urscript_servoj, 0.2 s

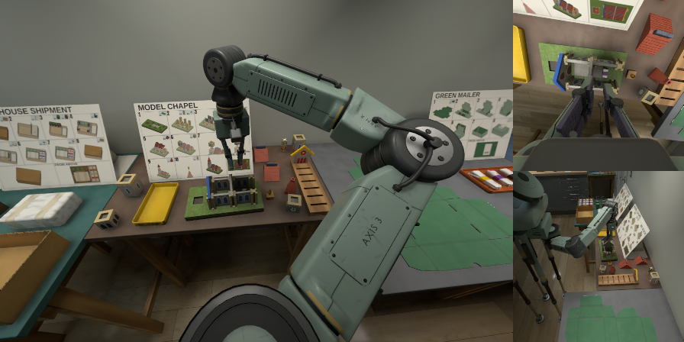R joints 57 112 -69 108 119 -101 48, 645 22 1020, 0 1 -100, 16 -99 -1, 16. Torso joints 611. Base. Head -5 43. Camera 239 -7 1346, 73 -7 -68, -9 -100 0
servoj([1.0021, 1.9621, -1.2063, 1.8804, 2.0694, -1.7621, 0.8464])
rq_move(220)
set_torso([0.611])
set_base([0.000, 0.000, 0.0000])
set_head([-0.0887, 0.7457])

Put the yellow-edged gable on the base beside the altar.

servoj([1.0258, 1.9163, -1.2029, 1.8259, 2.0181, -1.8093, 0.5998])
